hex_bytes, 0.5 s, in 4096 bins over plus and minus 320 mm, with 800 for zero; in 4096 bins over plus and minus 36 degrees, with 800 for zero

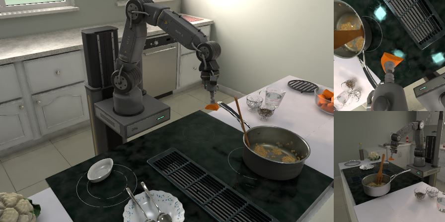R 184 495 939, 14 96 -24, -97 8 -22, 0. Base. Camera 713, 1 49 87, 100 -2 0

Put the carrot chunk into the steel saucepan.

800800800800800800FFF80DA9D805
